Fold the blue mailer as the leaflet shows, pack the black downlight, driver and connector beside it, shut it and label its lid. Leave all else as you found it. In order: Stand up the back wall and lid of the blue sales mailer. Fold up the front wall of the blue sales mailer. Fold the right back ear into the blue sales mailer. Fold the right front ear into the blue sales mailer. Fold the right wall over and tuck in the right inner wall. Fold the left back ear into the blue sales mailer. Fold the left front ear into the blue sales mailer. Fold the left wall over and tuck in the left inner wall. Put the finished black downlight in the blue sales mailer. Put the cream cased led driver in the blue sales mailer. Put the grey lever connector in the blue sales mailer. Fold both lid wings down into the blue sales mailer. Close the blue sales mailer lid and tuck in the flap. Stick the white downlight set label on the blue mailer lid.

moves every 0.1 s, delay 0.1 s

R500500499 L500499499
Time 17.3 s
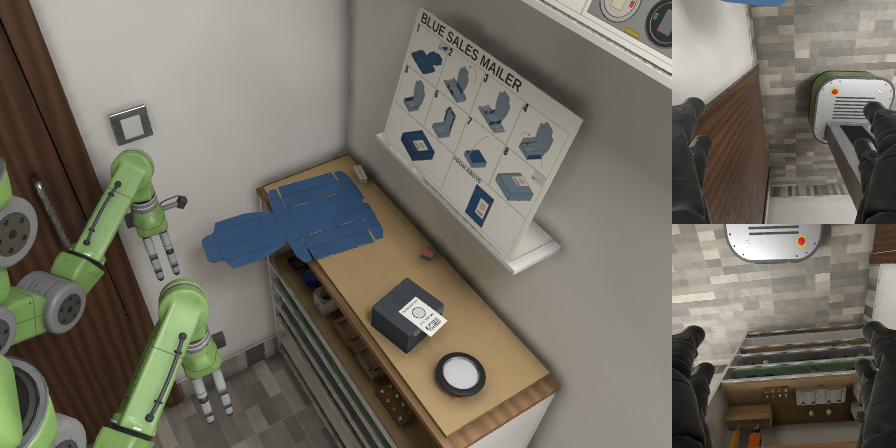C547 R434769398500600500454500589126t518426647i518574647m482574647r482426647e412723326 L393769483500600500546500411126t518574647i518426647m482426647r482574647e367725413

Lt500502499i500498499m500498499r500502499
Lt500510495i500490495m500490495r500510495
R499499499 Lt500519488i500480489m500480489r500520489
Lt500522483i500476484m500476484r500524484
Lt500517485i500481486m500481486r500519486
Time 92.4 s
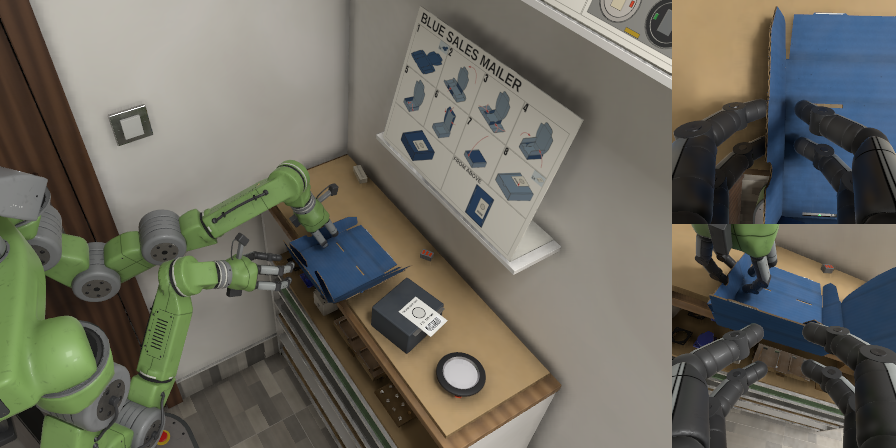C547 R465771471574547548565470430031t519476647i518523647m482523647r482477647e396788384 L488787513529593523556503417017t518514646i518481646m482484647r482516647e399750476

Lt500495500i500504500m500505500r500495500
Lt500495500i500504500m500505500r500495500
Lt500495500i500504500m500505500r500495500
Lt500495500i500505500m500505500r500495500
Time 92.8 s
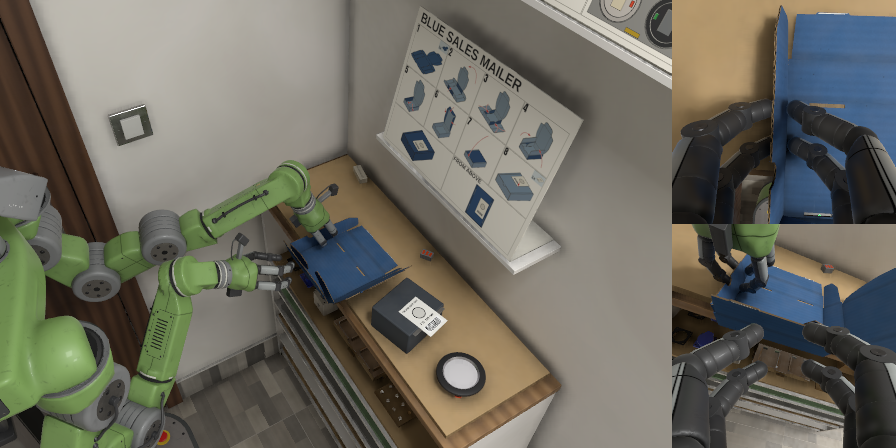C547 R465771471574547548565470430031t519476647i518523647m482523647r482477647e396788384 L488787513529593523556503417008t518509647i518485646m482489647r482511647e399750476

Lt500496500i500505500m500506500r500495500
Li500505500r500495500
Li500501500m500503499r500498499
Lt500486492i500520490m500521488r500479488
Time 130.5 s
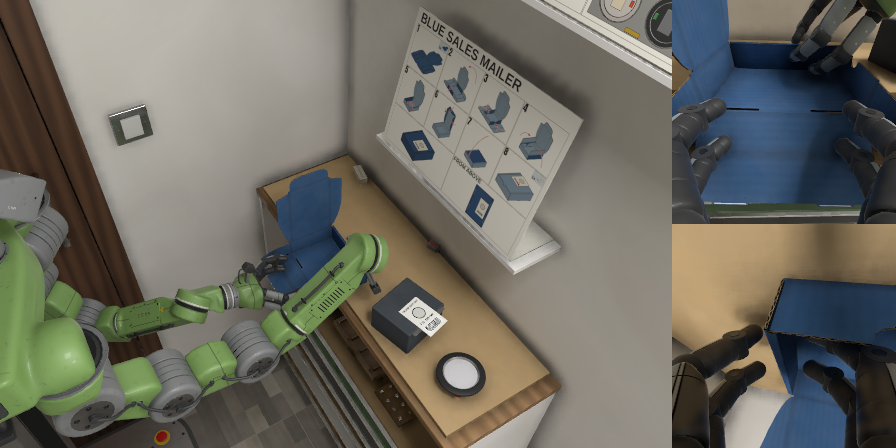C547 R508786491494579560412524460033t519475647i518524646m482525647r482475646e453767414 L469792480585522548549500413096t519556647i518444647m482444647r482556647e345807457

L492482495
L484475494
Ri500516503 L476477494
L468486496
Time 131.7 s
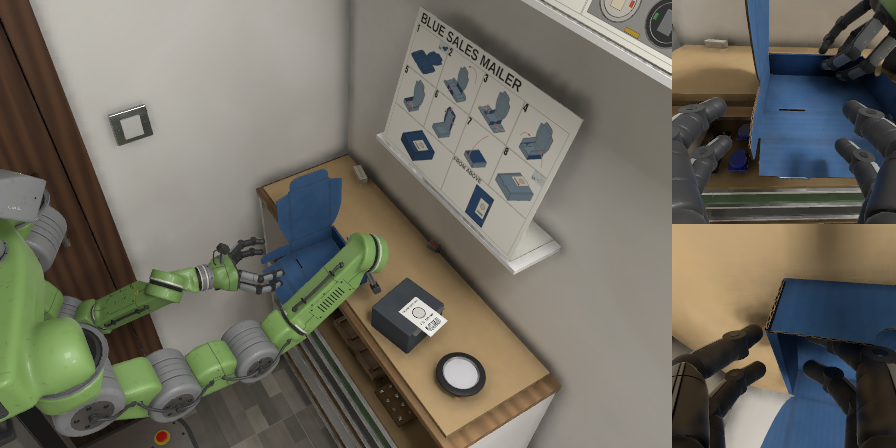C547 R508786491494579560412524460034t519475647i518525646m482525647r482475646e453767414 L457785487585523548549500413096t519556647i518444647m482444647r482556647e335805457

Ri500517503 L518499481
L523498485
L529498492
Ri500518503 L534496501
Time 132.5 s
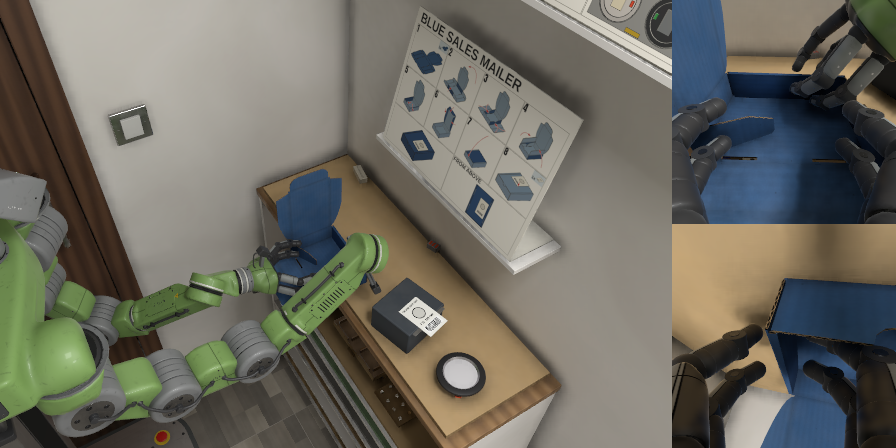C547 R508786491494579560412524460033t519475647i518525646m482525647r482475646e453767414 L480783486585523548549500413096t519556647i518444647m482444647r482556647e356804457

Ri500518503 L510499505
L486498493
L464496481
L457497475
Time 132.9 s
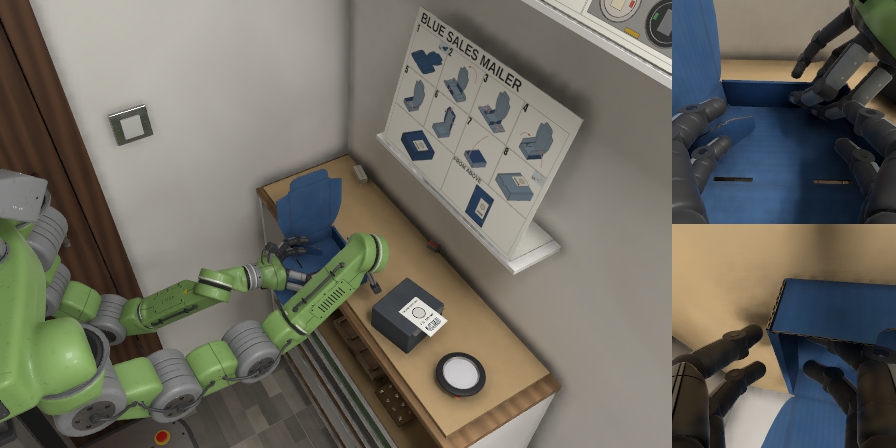C547 R508786491494579560412524460034t519475647i518525646m482525647r482475646e453767414 L480782486585523548549500413096t519556647i518444647m482444647r482556647e360803457

Ri500518503 L465499477500502500500
L473500480
L475501481500502500500
L477501478500504500500
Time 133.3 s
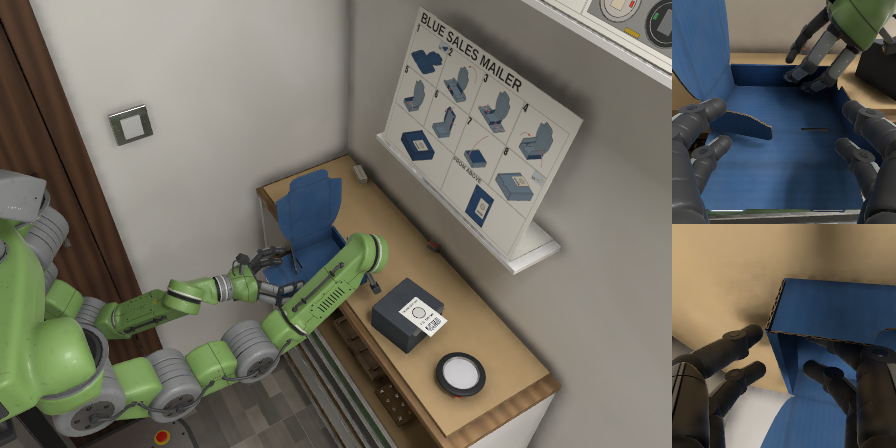C547 R508786491494579560412524460034t519475647i518525646m482525647r482475646e453767414 L467782476586522546547500412096t519556647i518444647m482444647r482556647e347805456

L481502473500506500500
Ri500519503 L493504469500506500500
L508506467500506500500
L522506479
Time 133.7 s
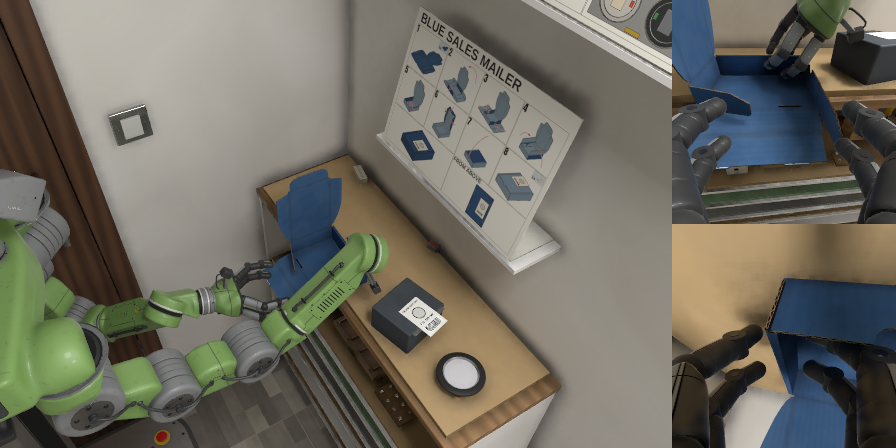C547 R508786491494579560412524460033t519475647i518525646m482525647r482475646e453767414 L462783463590522539540500408096t519556647i518444647m482444647r482556647e341805457

L529505497
L521503513500499500500
L506502520500496500500
L495500523500494500500
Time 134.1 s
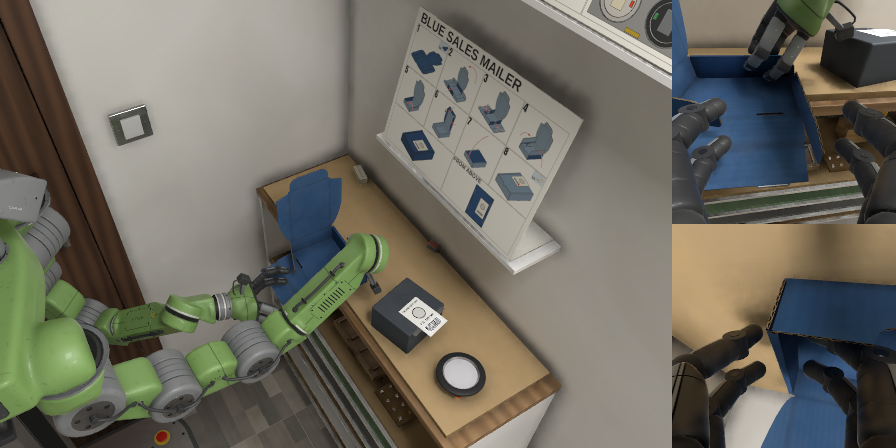C547 R508786491494579561412524460034t519475647i518525646m482525647r482475646e453767414 L470785465589522539540500408096t519556647i518444647m482444647r482556647e347805456

L492500524500493500500
L498498525500494500500
L508497527500495500500
L519496527
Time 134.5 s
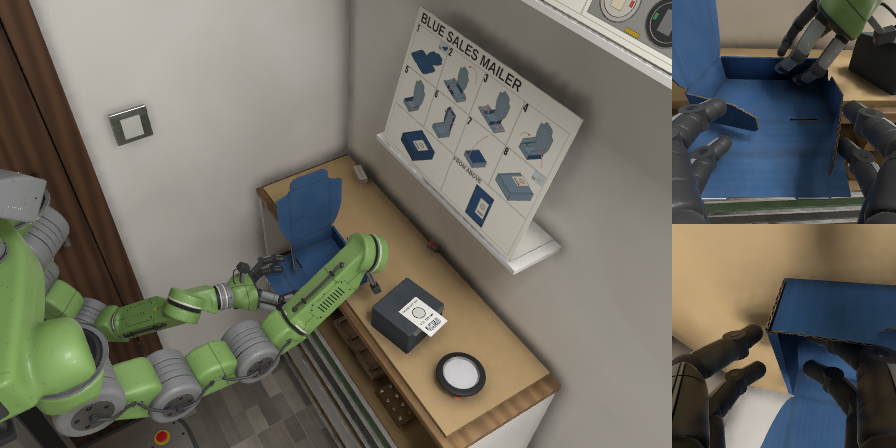C547 R508786491494579560412524460034t519475647i518525646m482525647r482475646e453767414 L469784476586522547548500412096t519556647i518444647m482444647r482556647e348805456

Ri500519504 L527496525
L532497522
L533497520
L524499514
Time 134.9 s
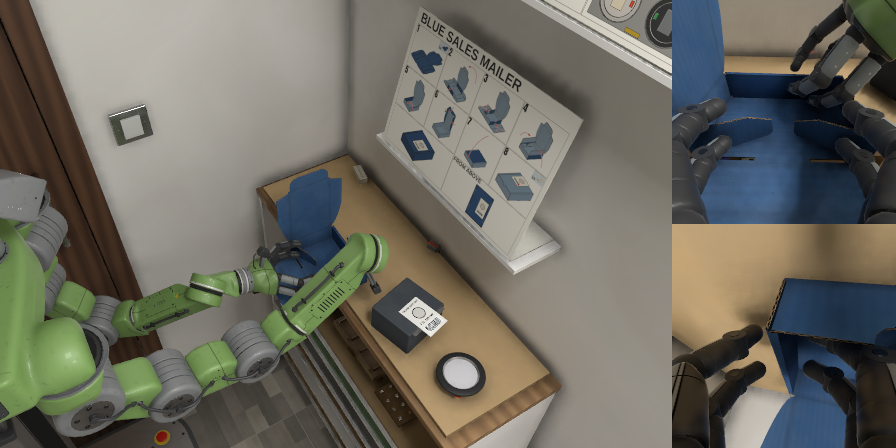C547 R508786491494579561412524460034t519475647i518525647m482525647r482475646e453767414 L480783485585522548549500413096t519556647i518444647m482444647r482556647e356804457

hold
L488498494
Ri500519503 L467493482
L455491475
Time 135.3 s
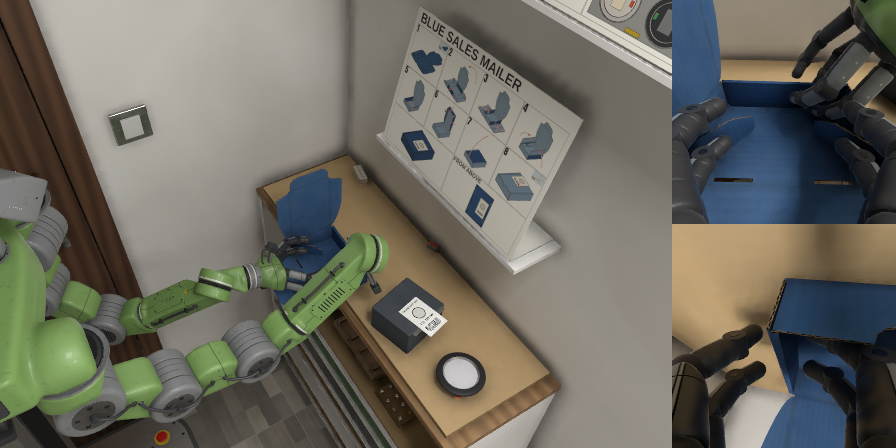C547 R508786491494579560412524460034t519475647i518525647m482525647r482475646e453767414 L481782486585522548549500413096t519556647i518444647m482444647r482556647e360803457

L453491474
L466494482
L484497491
hold
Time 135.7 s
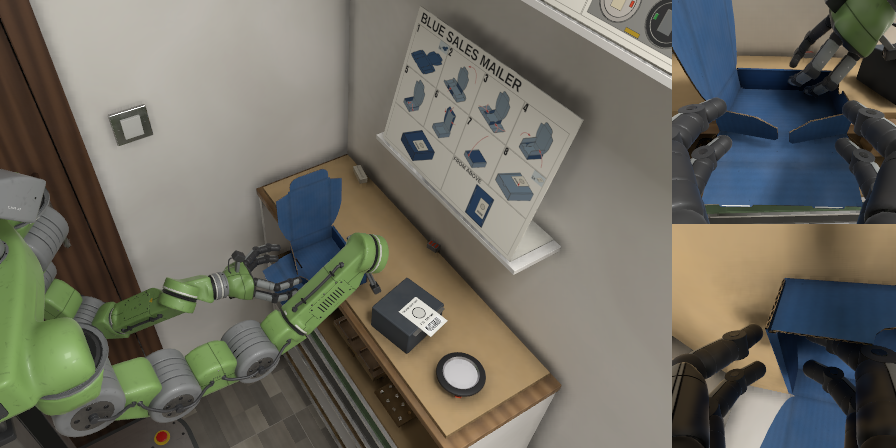C547 R508786491494579560412524460033t519475647i518525647m482525647r482475646e453767414 L465779477585522547549500413096t519556647i518444647m482444647r482556647e347804456

Ri500520503
hold
Ri500520502 Li500501500m500501500r500499500
L490505495506501504500t500494500i500507500m500506500r500493500
L476512487514504509500t500489500i500512500m500512500r500488500
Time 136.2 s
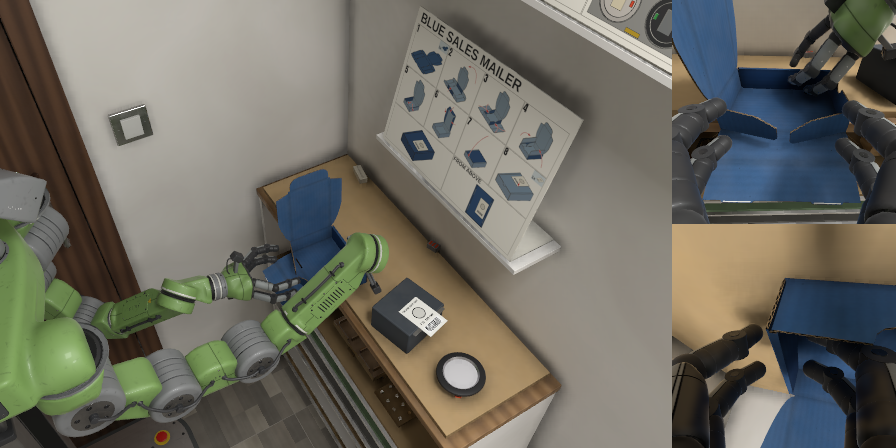C547 R508786491494579560412524460034t519475647i518525647m482525647r482475646e453767414 L465779477585522548549500413095t519556647i518445647m482445647r482555647e345805457

L471519484521506512500t500489500i500512500m500512500r500488500
L476522487525507513500t500493500i500512500m500512500r500488500
Ri500520503 L483524491528507514500t500496500i500512500m500512500r500488500
L488525493529507515500t500496500i500512500m500512500r500488500
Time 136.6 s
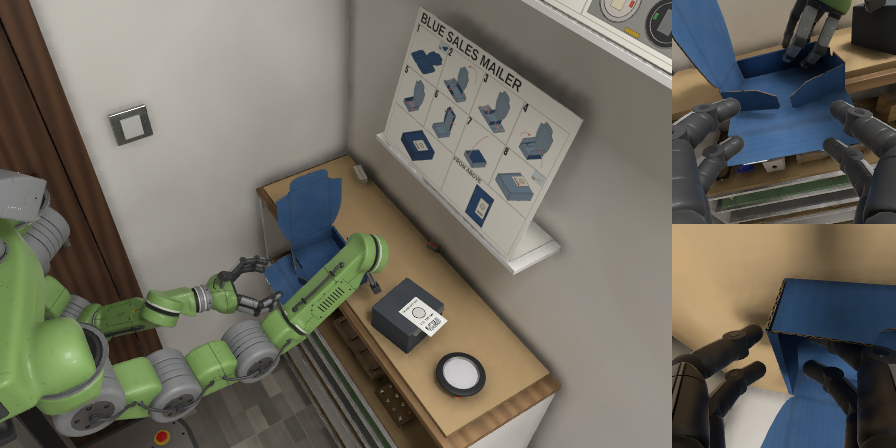C547 R508786491494579560412524460034t519475647i518525646m482525647r482475646e453767414 L454787471585523547538535414069t519544647i518459647m482459647r482541647e333805459

L493526495531507515500t500494500i500512500m500512500r500488500
L496527498532508516500t500491500i500512500m500512500r500488500
L499526499533508516500t500488500i500505500m500505500r500495500
Ri500520504 L500526500533508516500t500488500i500505500m500505500r500495500
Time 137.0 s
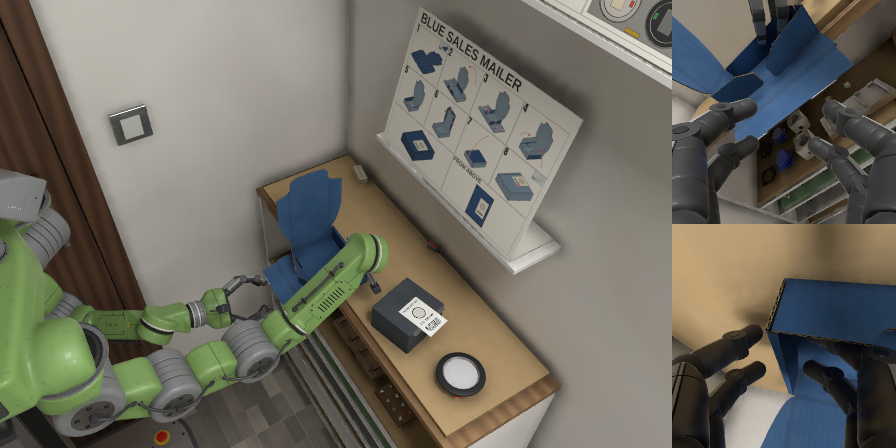C547 R508786491494579560412524460034t519475647i518525646m482525647r482475646e453767414 L452798470585521548517575436047t519536647i518473647m482473647r482527647e327805461

L503523501531507514500t500498499i500504499m500504499r500496499
L505520503529506513500t500490496i500519494m500519494r500481494
L508513504524505510500t500496500i500501500m500501500r500499500
L510507505520504508500t500492499i500507498m500507498r500493498
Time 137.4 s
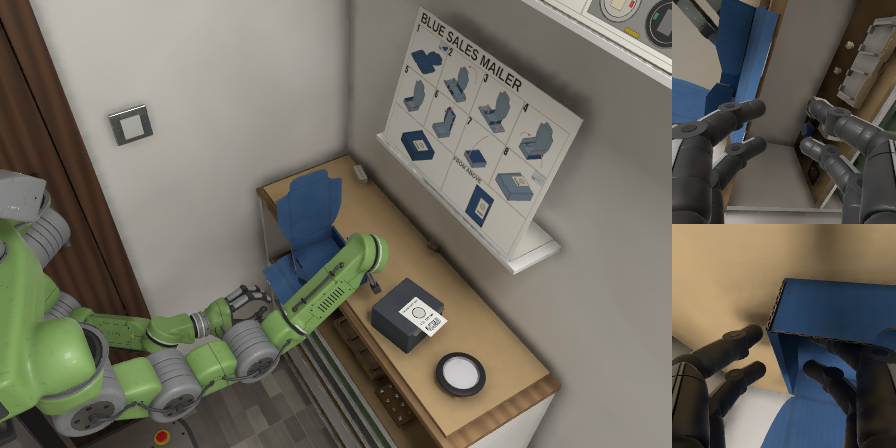C547 R508786491494579560412524460034t519475647i518525647m482525647r482475646e453767414 L453806471586518549495596474025t519525645i518484644m482484644r482516644e327806461

L510499505515503505500t500500502i500491503m500492503r500508503
L510490506510502502500i500494502r500506502
L509482506505501500500
L508475506503500498500
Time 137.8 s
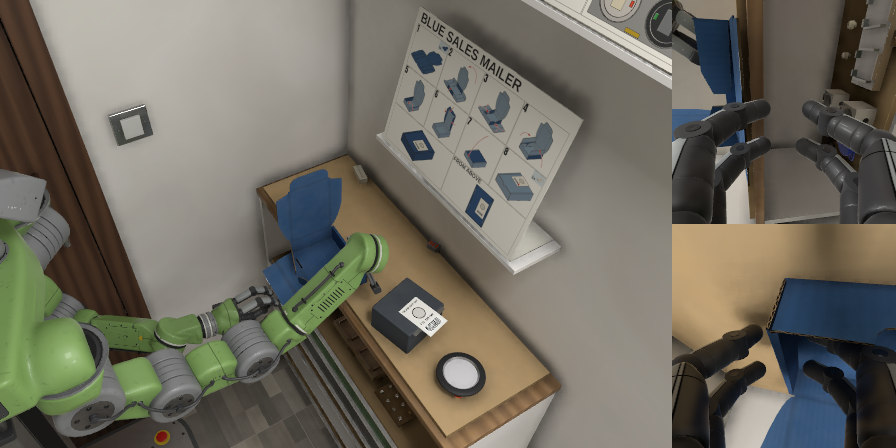C547 R508786491494579560412524460034t519475647i518525647m482525647r482475646e453767414 L457806473586514548488599492028t519523646i518479646m482479646r482521646e328806460

L507471506m500498500
L507469508501500498500i500498500m500498500
Ri500521503 L509470510i500498500m500498500
L511471511501500498500
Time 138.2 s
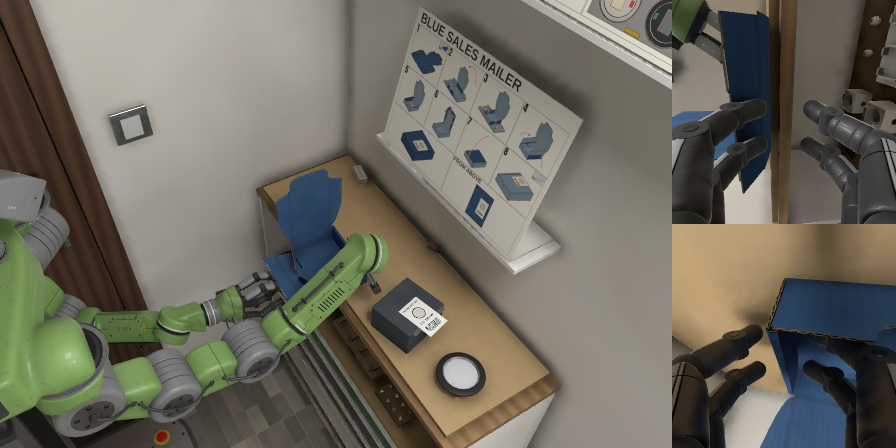C547 R508786491494579560412524460034t519475647i518525647m482525647r482475646e453767414 L460793476587510549491599495030t519523647i518478646m482478646r482523647e333805459

L514474512i500497501
L516478513500500498500i500497501m500497501
L518482514500500499500i500496501
L519487514500500501500m500497501
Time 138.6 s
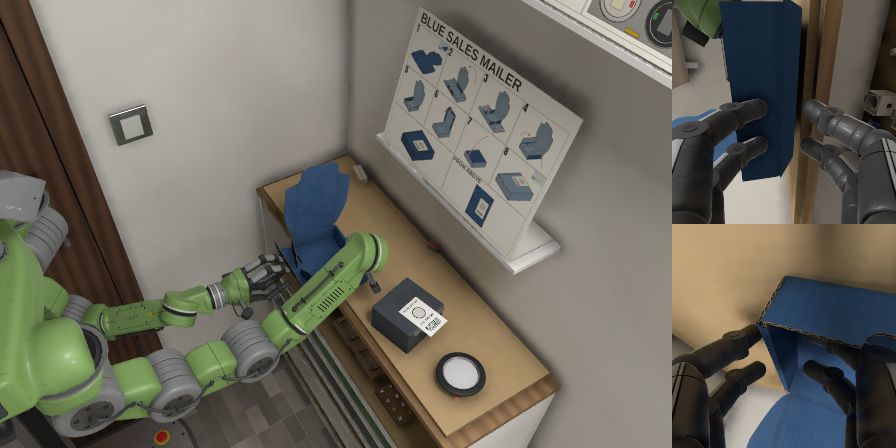C547 R508785491494579561412524460033t519475647i518524646m482525647r482475646e454766414 L465784480587508549493600496030t519523647i518478646m482478646r482523647e338804458

L517491512498500504500
Ri500522503 L515492509496500506500m500500499
L511494506495500509500i500501500m500501500
L509496504493500512500i500502500r500497499
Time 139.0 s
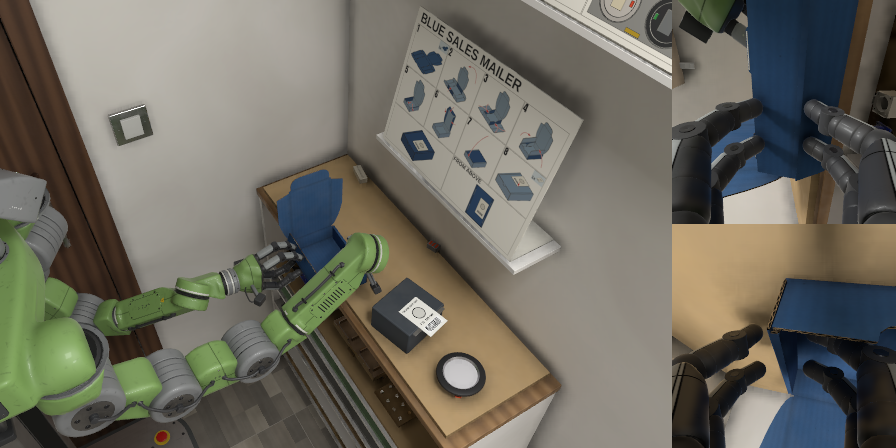C547 R508786491494579560412524460034t519475647i518525646m482525647r482475646e453767414 L471780485586513548489599494034t519524647i518474647m482475647r482526647e347802457

L508497504491500516500m500501500r500496499
L507497503490500519500
L506498502490500520500
L506499502489500520500
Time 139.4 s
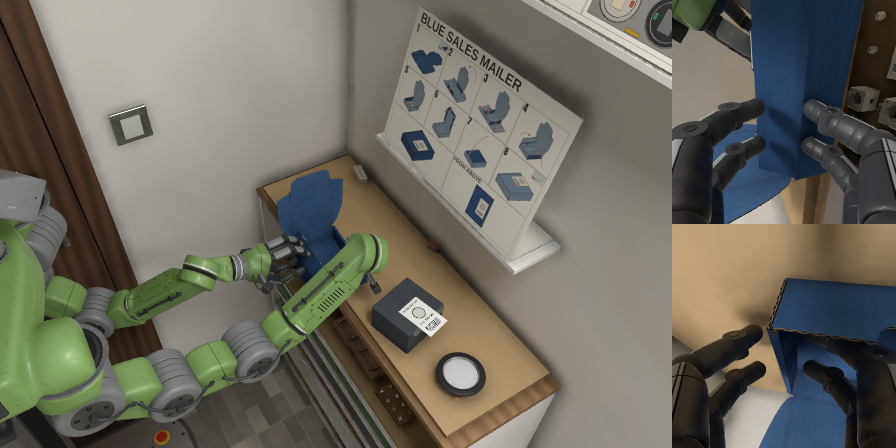C547 R508786491494579560412524460034t519475647i518525646m482525647r482475646e453767414 L474779487581536546469593482031t519523647i518476647m482476647r482525647e357795457

L506500503489500521500r500497500
L506500503489500521500
L505501503488500521500
L505502503488500521500
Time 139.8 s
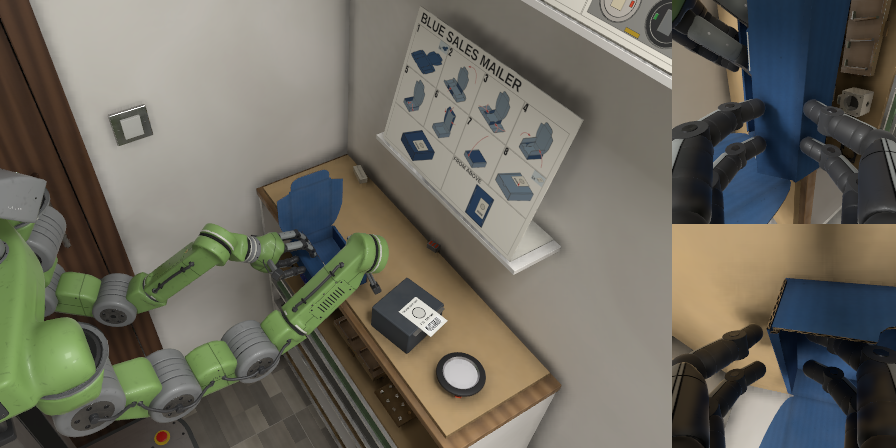C547 R508786491494579560412524460034t519475647i518525646m482525647r482475646e453767414 L476779488565567537442575468031t519523647i518476647m482476647r482523646e375781460

Ri500521504 L505504503489500521500
L505506503489500520500
L505509503489500520500t499501499r500501500
Ri500521503 L505511503490500519500i500501499
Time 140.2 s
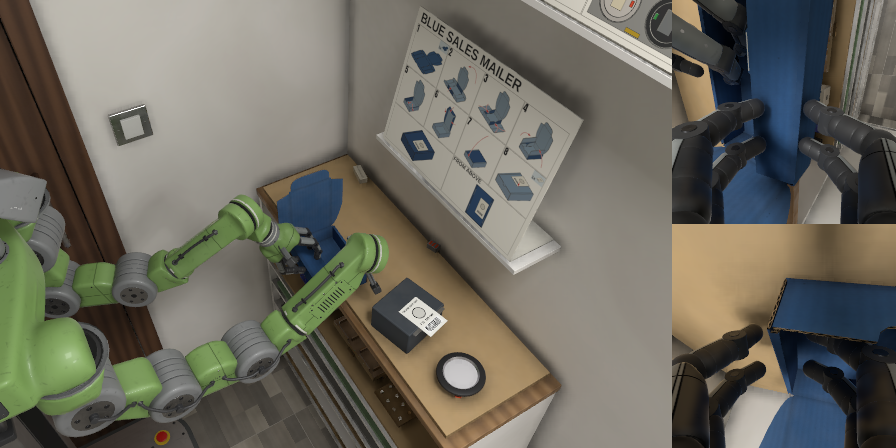C547 R508786491494579560412524460034t519475647i518525647m482525647r482475646e453767414 L477781488546585526426552459032t519523647i518476647m482476647r482522646e385769463

L503509502493500514500
L501505501
Lt501500500i500502499m500502499r500497499
Lt501496499i500507498m500508498r500492498
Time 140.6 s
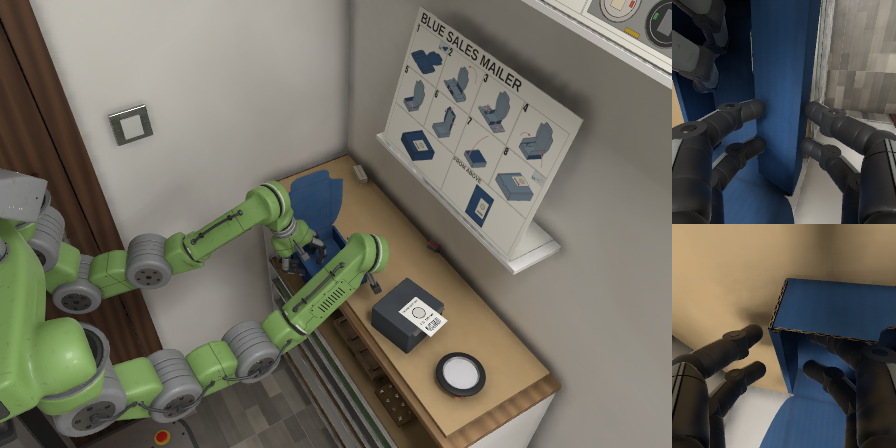C547 R508785491494579560412524460034t519475647i518526647m482525647r482475646e453767414 L478784489528595516417533454032t518524646i518477646m482476646r482523647e393759466

Lt501495499i500508498m500509498r500491498
hold
Li500503500m500504499
hold
